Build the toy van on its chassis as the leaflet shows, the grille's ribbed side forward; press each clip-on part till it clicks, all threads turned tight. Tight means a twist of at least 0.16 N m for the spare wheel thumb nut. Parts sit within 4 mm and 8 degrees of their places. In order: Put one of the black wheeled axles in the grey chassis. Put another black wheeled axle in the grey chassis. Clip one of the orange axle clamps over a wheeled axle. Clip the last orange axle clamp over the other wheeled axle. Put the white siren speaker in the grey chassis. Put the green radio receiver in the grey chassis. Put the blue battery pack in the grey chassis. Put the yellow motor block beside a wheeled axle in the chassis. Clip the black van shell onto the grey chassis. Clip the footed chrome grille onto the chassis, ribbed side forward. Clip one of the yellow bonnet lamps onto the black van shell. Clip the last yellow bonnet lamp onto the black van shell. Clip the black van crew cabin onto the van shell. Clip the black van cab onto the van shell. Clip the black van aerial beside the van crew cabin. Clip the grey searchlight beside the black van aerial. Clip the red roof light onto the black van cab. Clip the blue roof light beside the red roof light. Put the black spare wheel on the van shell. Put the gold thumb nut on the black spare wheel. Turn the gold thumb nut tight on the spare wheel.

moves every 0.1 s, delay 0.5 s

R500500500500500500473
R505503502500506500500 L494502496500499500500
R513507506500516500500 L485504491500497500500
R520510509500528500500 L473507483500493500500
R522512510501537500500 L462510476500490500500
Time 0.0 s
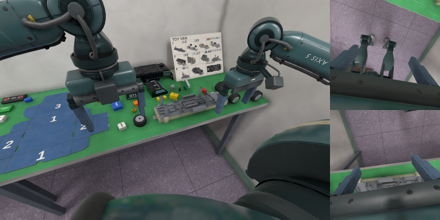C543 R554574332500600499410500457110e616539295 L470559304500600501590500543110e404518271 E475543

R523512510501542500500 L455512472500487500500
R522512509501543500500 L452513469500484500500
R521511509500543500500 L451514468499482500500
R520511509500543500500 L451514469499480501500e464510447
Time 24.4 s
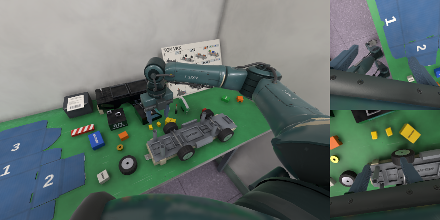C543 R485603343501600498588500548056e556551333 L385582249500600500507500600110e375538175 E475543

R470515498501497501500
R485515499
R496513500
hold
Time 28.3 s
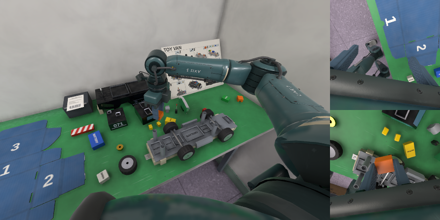C543 R498595345500600499533501594035e575545330 L385581249500600500507500600110e375538175 E475543

R558495506500477500500
R556498505499480500500
R548506505499484499500
R538515504500488499500
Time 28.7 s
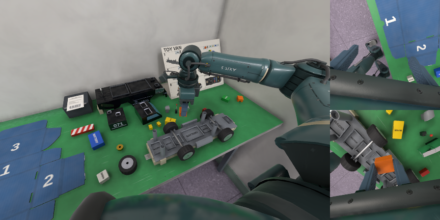C543 R523593348500600499495501600035e595543319 L385581249500600500507500600110e375538175 E475543

R526524503
R516530502500498500500
R507532501500499500500
R503531500
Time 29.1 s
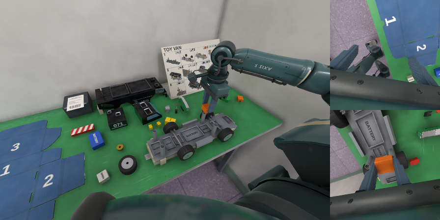C543 R547592350500600498465501594035e609541306 L385581249500600500507500600110e375538175 E475543

R500525500
R500518500
R500510500
hold
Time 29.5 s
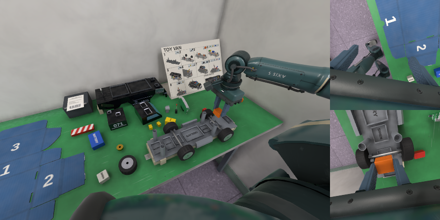C543 R557602351500600498457502590035e612542302 L385581249500600500507500600110e375538175 E475543

hold
hold
R499502500
R499504500
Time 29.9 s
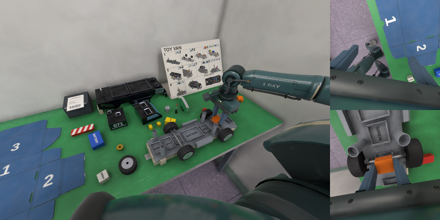C543 R557612351500600498457501590035e612543302 L385581249500600500507500600110e375538175 E475543

R500506500
R500506500
R500506500
R500506500
hold
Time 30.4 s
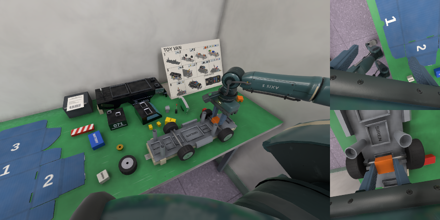C543 R557613351500600499457501590035e612543302 L385581249500600500507500600110e375538175 E475543

hold
R500504500500500499500
hold
hold
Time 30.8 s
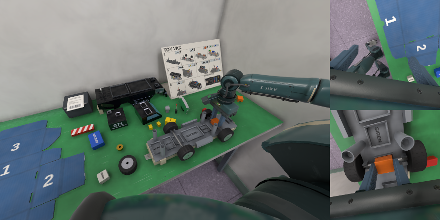C543 R557615351500600499457501590035e611544303 L385581249500600500507500600110e375538175 E475543

R500504500
R500508500
R500512500
R500514500
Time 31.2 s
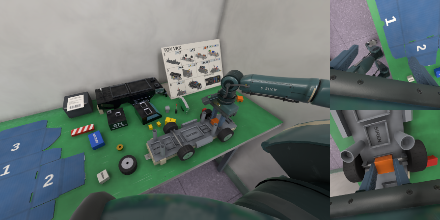C543 R557616351500600499457501590035e611544303 L385582249500600500507500600110e375538175 E475543

R500515499
hold
hold
hold
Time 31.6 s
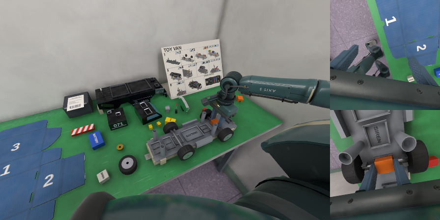C542 R557616352500600500458500591035e611544303 L385582249500600500507500600110e375538176 E475543

R500510500
R500506500
R500503500
R500500500
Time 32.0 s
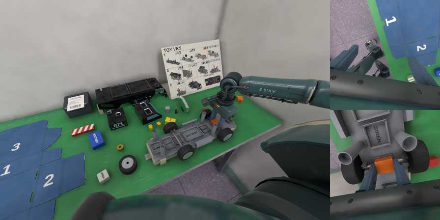C542 R557617352500600500458500591035e611544304 L385582249500600500507500600110e375538176 E475543

hold
R499500500500500500510
hold
hold
hold
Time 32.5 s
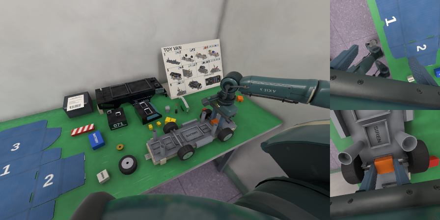C543 R557616352500600499458500591035e611544303 L385581249500600500507500600110e375538175 E475543

R501498500
R501489500
R501477501500501500500
R505466505500504501500
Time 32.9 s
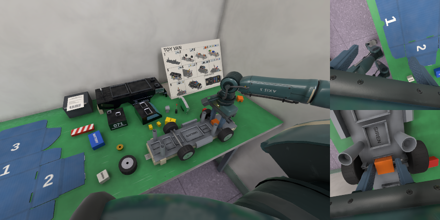C543 R557616351500600500458500591045e611544303 L385581249500600500507500600110e375538175 E475543

R512464513501509502505
R524480525504522505500
R533500535506534508500
R537511538507541509500
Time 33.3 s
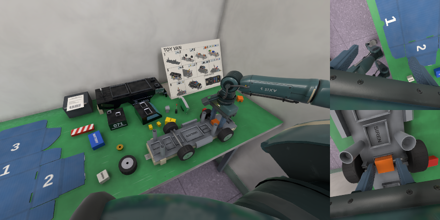C543 R557613351500600499458501591045e612543302 L385581249500600500507500600110e375538175 E475543

R535511536508542509500
R532510534509543509500
R531510533509543509500
R531510532508543509500
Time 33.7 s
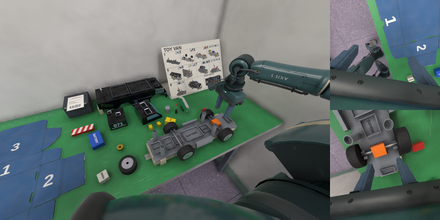C543 R564603359495600504480495598050e614541299 L385581249500600500507500600110e375538175 E475543

R531509531508543509500
R531509532508543509500
R533509533509543509500e495503509
R535510534509543509500e492504513
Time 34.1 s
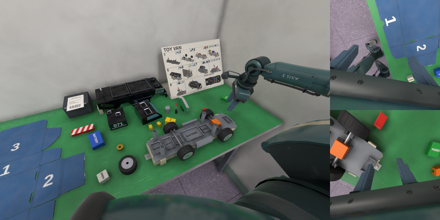C543 R579607375489597520542486590050e616541297 L385581249500600500507500600110e375538175 E475543

R536509534508541509500e488506517
R533509531507534507500
R528508527505526505500
R521507519503517503500
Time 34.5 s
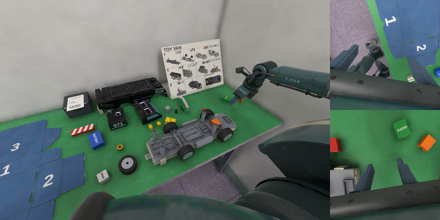C543 R592611389494593536588488545050e614542299 L385581249500600500507500600110e375538175 E475543

R513504513502510502500
R506502507
R502500502501501500500
hold
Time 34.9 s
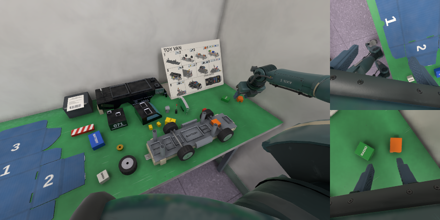C543 R606615402506589545600497491050e608546306 L385582249500600500507500600110e375538175 E475543

hold
hold
hold
R500510504
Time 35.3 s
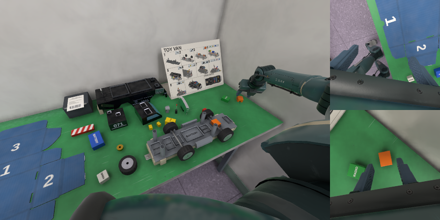C543 R611617407510588546598501478050e605548309 L385582249500600500507500600110e375538175 E475543

R501519507499501500500
R501521509
R501515507
R501508504
hold
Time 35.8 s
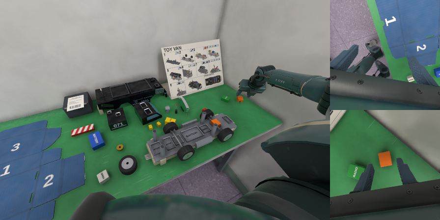C543 R612617407510588547598501478050e605548310 L385582249500600500507500600110e375538175 E475543

hold
R500500500500500500460
R500500500500500500460
R500500500500500500460
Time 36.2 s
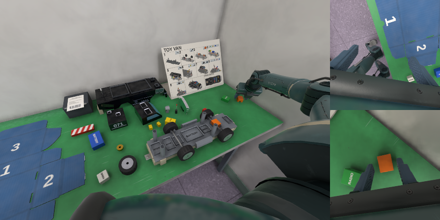C543 R612625410510588546597500477050e599552314 L385582249500600500507500600110e375538175 E475543

R500500500500500500465
hold
hold
hold
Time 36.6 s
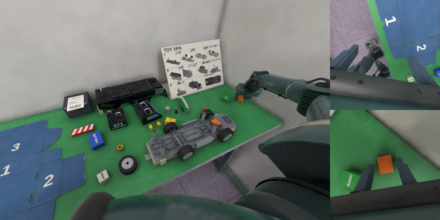C543 R612625411510588546597500477040e599552314 L385582249500600500507500600110e375538175 E475543

hold
R499491495
R498480491
R498470490
R497464491500499500500
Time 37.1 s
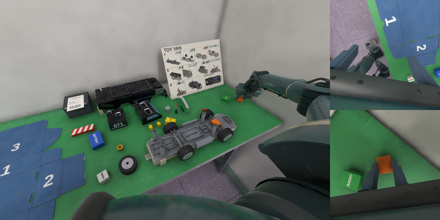C543 R612625411510588546597500477029e599552314 L385582249500600500507500600110e375538175 E475543

R491458491500495500500
R482456488500489500500
R469468481500476500500
R458485475500463500500
R455495473499456501500
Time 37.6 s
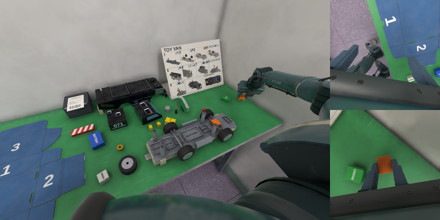C543 R611615407510588546597500478029e606546309 L385582249500600500507500600110e375538175 E475543

R457497473499455501500
R460497474499455501500
R462497474500455500500
R462497474500455500500
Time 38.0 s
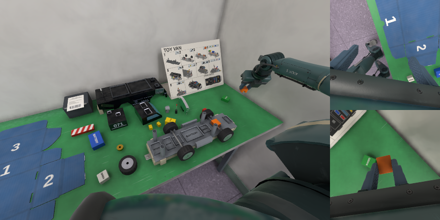C543 R602600400499588547600500503029e614541300 L385582249500600500507500600110e375538175 E475543

R462496472499455501500
R460496470499455501500
R458496468499456500500
R455495466500459500500
